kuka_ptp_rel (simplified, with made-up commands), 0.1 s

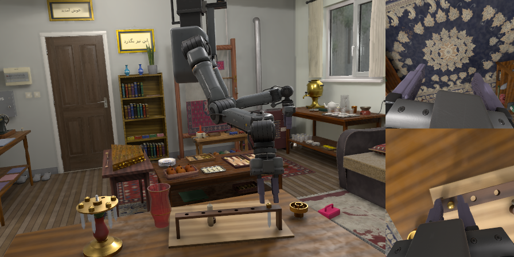R joints 20 24 56 61 36 -66 -12, 303 -803 956, 3 -37 -93, -100 -9 1, 30. L joints 18 -4 6 87 -22 -106 17, 525 228 995, 0 0 -100, 0 -100 0, 94. Torso joints 613. Base. Camera 216 -1709 1340, -14 98 -17, 99 13 -6

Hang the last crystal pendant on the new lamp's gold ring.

R: PTP_REL {A1 0.64, A2 -0.20, A3 0.93, A4 -0.41, A5 0.39, A6 0.78, A7 -1.26}
L: PTP_REL {A1 -0.01, A2 -0.01, A3 0.02, A4 0.06, A5 0.00, A6 -0.05, A7 -0.02}
